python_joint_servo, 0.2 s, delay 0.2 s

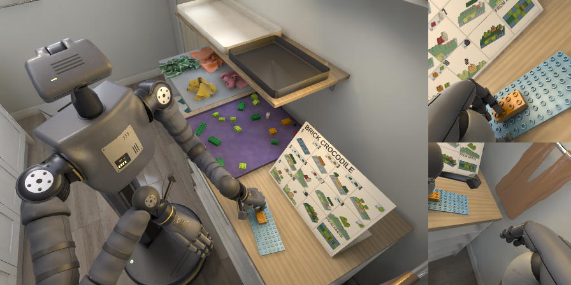R joints 64 36 -72 136 -141 101 -103, 415 -75 206, 1 0 -100, 99 15 0, 96, tips 15 -12 123, 21 106 124, 4 106 125, -13 107 122, -28 104 102. L joints 18 9 -27 103 -16 -103 66, 511 173 39, -3 -6 -100, -70 -71 6, 23, tips 14 -19 124, 15 -70 123, 7 -43 74, -10 -41 63, -21 -39 59. Torso joints 753. Base. Camera 676 -266 976, -40 54 -74, 85 53 -7
right.servo_j([1.118, 0.631, -1.256, 2.372, -2.460, 1.756, -1.799])
right.gripper.move(0.096)
right.move_thumb(0.015, -0.012, 0.123)
right.move_index(0.021, 0.106, 0.124)
right.move_middle(0.004, 0.106, 0.125)
right.move_ring(-0.013, 0.107, 0.122)
right.move_little(-0.028, 0.104, 0.102)
left.servo_j([0.306, 0.153, -0.470, 1.803, -0.279, -1.790, 1.148])
left.gripper.move(0.023)
left.move_thumb(0.014, -0.019, 0.124)
left.move_index(0.015, -0.070, 0.123)
left.move_middle(0.007, -0.043, 0.074)
left.move_ring(-0.010, -0.041, 0.063)
left.move_little(-0.021, -0.039, 0.059)
torso.move(0.753)
base.move(0.000, 0.000, 0.000)

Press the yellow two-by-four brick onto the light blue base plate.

right.servo_j([1.122, 0.630, -1.252, 2.366, -2.454, 1.754, -1.803])
left.servo_j([0.317, 0.143, -0.461, 1.807, -0.253, -1.828, 1.122])
left.gripper.move(0.027)
left.move_thumb(0.014, -0.018, 0.124)
left.move_index(0.016, -0.078, 0.127)
left.move_middle(0.006, -0.044, 0.074)
left.move_ring(-0.010, -0.040, 0.066)
left.move_little(-0.021, -0.039, 0.060)
torso.move(0.752)
base.move(0.000, 0.000, -0.001)
